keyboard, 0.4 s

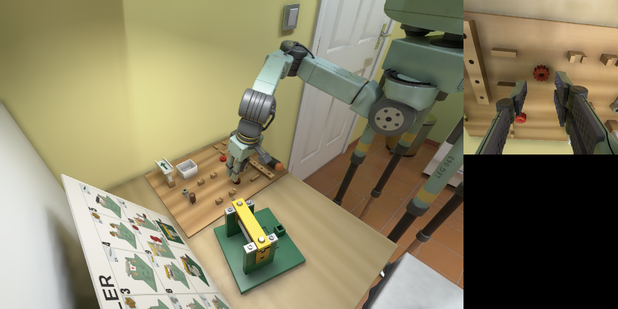R 13 469 513, -17 97 18, -72 0 -69, 36. Base. Camera 532, -1 62 78, 100 1 0

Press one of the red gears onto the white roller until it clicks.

> f2 w1
